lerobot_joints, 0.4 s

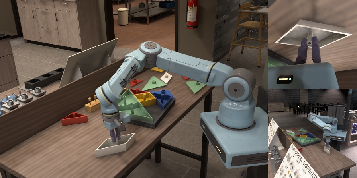R joints 37 76 78 97 134 -89 -41, 592 50 853, -5 8 -100, 84 54 0, 12. Torso joints 505. Base. Camera 615 1082 1530, -10 -91 -41, -99 13 -4
{"j1.pos": 37.4, "j2.pos": 75.5, "j3.pos": 78.1, "j4.pos": 97.3, "j5.pos": 134.4, "j6.pos": -89.0, "j7.pos": -40.9, "grip.pos": 17, "t1.pos": 505.2, "forward.pos": 0.0, "left.pos": 0.0, "turn_left.pos": 0.0}

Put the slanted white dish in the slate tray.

{"j1.pos": 44.5, "j2.pos": 72.3, "j3.pos": 83.0, "j4.pos": 103.4, "j5.pos": 138.8, "j6.pos": -93.2, "j7.pos": -46.4, "grip.pos": 1, "t1.pos": 506.0, "forward.pos": 0.0, "left.pos": -0.2, "turn_left.pos": 0.0}
